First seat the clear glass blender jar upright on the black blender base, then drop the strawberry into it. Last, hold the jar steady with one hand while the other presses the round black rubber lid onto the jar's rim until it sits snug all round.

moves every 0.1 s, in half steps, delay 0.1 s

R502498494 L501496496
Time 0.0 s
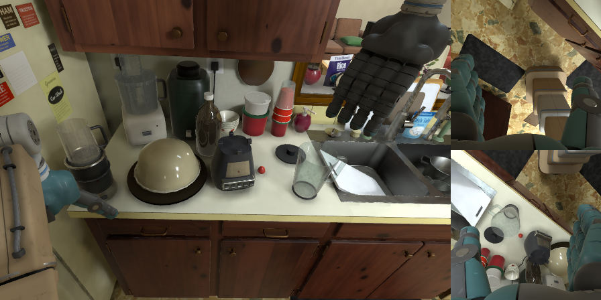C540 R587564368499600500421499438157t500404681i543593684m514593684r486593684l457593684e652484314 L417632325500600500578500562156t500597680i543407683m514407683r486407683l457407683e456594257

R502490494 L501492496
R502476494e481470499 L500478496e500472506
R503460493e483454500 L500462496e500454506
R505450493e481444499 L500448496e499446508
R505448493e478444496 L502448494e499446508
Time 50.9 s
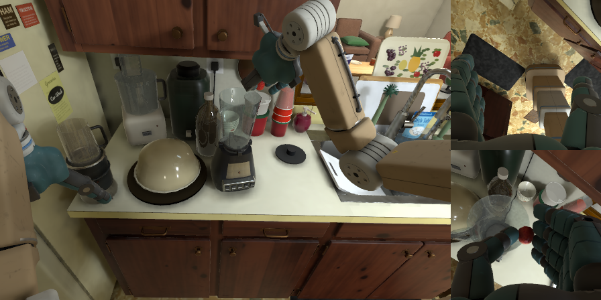C540 R529576417485573567581470551022t500474680i543522684m514522684r486522684l457522684e589589346 L417617325500600500579500562156t500597680i543407683m514407683r486407683l457407683e456579257

R446520507486488491500
R465514502491492495500
R485506499494496498500
hold
hold
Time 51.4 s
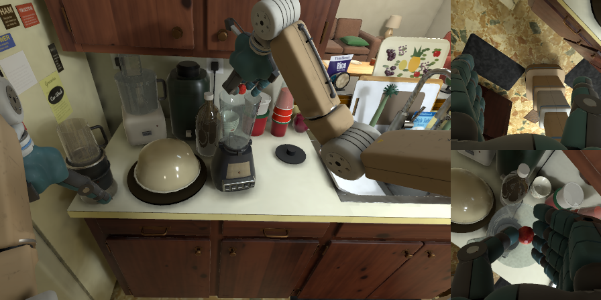C540 R517580419486581557573470561022t500474680i543522684m514522684r486522684l457522684e577583346 L417617324500600500579500562156t500597680i543407683m514407683r486407683l457407683e456579256

hold
hold
hold
hold
R504498501
R504498501
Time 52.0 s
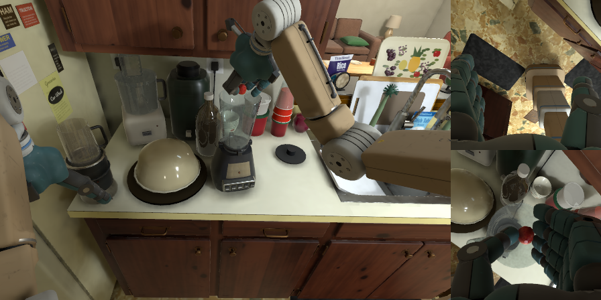C540 R518581419486581557574470561022t500474680i543522684m514522684r486522684l457522684e577583347 L417617325500600500579500562156t500597680i543407683m514407683r486407683l457407683e456579256

R503498499
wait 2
R501494496t500501500i500499500m500499500
R501492496t500501500i500499500m500499500r500499500l500499500
R501490496t500499500i500501500m500501500r500501500l500501500
R501490496t500498500i500502500m500502500r500502500l500502500
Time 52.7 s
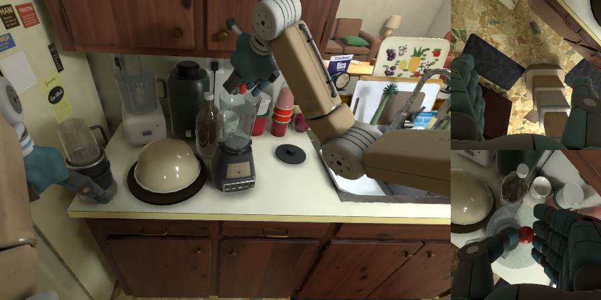C540 R518580419486581557574470560023t500474681i543522684m514522684r486522684l457522684e577583347 L417617325500600500579500562156t500597680i543407683m514407683r486407683l457407683e456579256

R503488497t500497500i500503500m500503500r500503500l500503500
R503486499t500497500i500503500m500503500r500504500l500503500
R501490498t500492500i500508500m500508500r500508500l500508500
Rt500488500i500512500m500512500r500512500l500512500
hold
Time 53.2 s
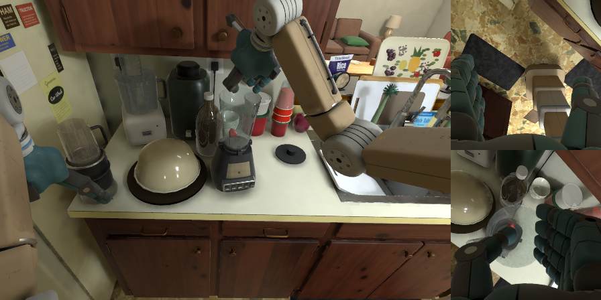C540 R518579419486581557574470560033t500469681i543528684m514528684r486528684l457528684e577581348 L417617325500600500579500562156t500597680i543407683m514407683r486407683l457407683e456579256

hold
hold
hold
R502496494
hold
hold
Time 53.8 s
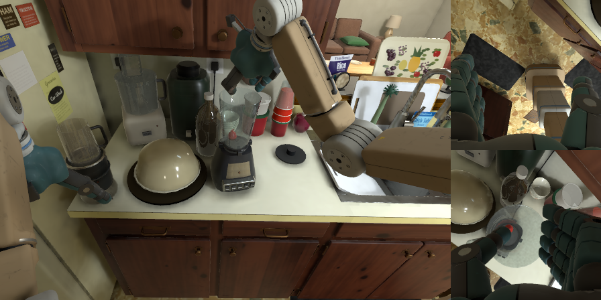C540 R518579419486581557574470560051t500460681i543537684m514537684r486537684l457537684e577581348 L417617325500600500579500562156t500597680i543407683m514407683r486407683l457407683e456579256

hold
R510494495504500500500 L504496501503502499500t500494500i500506500m500506500r500506500l500506500
R524490494508498501500 L509496505507506498500t500489500i500511500m500511500r500511500l500511500
R542484490516496502500 L515496512513510499500t500488500i500512500m500512500r500512500l500512500
R561482487523496502500 L520494520519514496500t500490500i500511500m500511500r500511500l500511500
R576486480525496503500 L524494526521520495500t500490499i500511500m500511500r500511500l500511500
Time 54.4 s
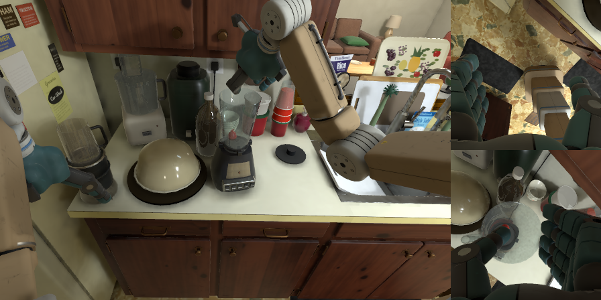C540 R523577418485577562573466559051t500460681i543537684m514537684r486537684l457537684e582585347 L418617327502600505581496558147t500588681i543416684m514416684r486416684l457416684e456581255

R586492477525496501500 L527494530524522494500t500490500i500511500m500511500r500511500l500511500
R585508479520496497500 L530496533526522495500t500490500i500511500m500511500r500511500l500511500
R579524483513498494500 L530496535526520495500t500490500i500511500m500511500r500511500l500511500
R570542495505502493500 L532496535526520495500t500490500i500511500m500511500r500511500l500511500
R561554508497504490500 L532496535527522495500t500490500i500511500m500511500r500511500l500511500
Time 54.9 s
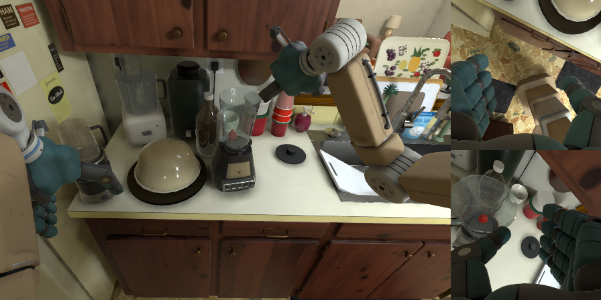C540 R545578414482562576571454554051t500460681i543537684m514537684r486537684l457537684e608596342 L426616336510596526590481538118t500575681i543432684m514432684r486432684l457432684e457585252

R552562522491506490500 L533496536527522495500t500490500i500511500m500511500r500511500l500511500
R543566529486508491500 L535494537527520495500t500490500i500511500m500511500r500511500l500511500
R539568534483508489500 L535494537527518495500t500490500i500511500m500511500r500511500l500511500
R535566537483508489500 L537494538527518495500t500490500i500512500m500512500r500512500l500512500
R535566539484508492500 L541494539527520495500t500490500i500512500m500512500r500512500l500512500
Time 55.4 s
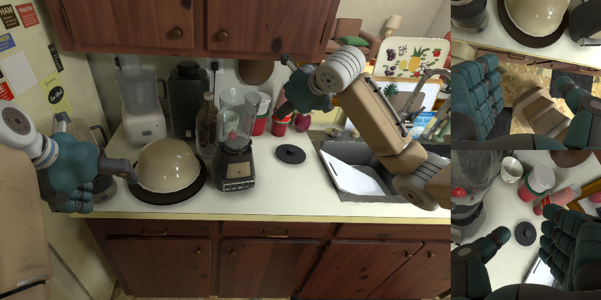C540 R559596420492570571569453554051t500460681i543537684m514537684r486537684l457537684e622597340 L436616348521586546595470514090t500563681i543447684m514447684r486447684l457447684e460589250

R532566540483506494500 L543494540529518496500t500489500i500512500m500512500r500512500l500512500
R531564542483504494500 L543494538529516496500t500489500i500512500m500512500r500512500l500512500
R529564543485502494500 L545494538530516499500t500489500i500506500m500506500r500506500l500506500
R529564543487500495500 L545494538530516499500t500489499i500506499m500506499r500506499l500506499
R528566545488500498500 L547494539530516499500t500488499
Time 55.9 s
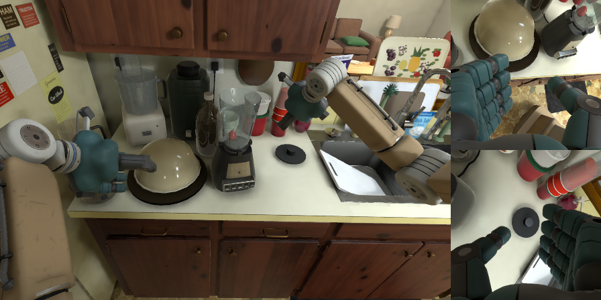C540 R568616432501581558569457559051t500460681i543537684m514537684r486537684l457537684e623595342 L448614361532571563594467488061t500550681i543464684m514464684r486464684l457464684e465594250

R527566547489500500500 L549492540530514499500t500499500i500502500m500502500r500502500l500502500
R527566547491500501500 L552492539530512499500t500494499i500504500m500504500r500504500l500504500
R526566544492500503500 L555490536531512497500t500498500i500501500m500501500r500501500l500501500
R526566544495500507500 L556490534532512499500t500495500
R529566543498502510500 L554490531532510499500t500495500
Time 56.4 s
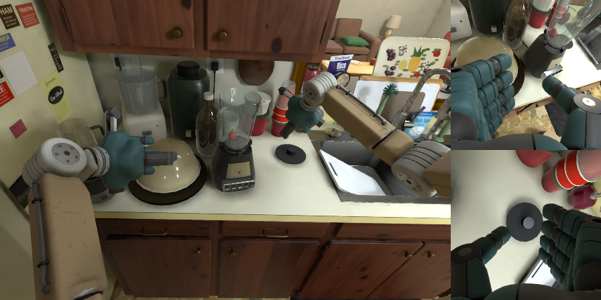C540 R576637446501588548569464563051t500460681i543537684m514537684r486537684l457537684e621591345 L462613373543550575590473467048t500542680i543468683m514468683r486468683l457468683e472598251

R531566542500504511500 L558488533530510499500t500495499i500501500m500501500r500501500l500501500
R530562533503506510500 L559488531530508501500t500488497i500505499m500505499r500505499l500505499
R526552527505508508500 L560486529532508501500t500498500i500501500m500501500r500501500l500501500
R520534516506506507500 L561486525532506499500i500498500m500498500r500498500l500498500
R511518506505504504500 L561486525532506499500
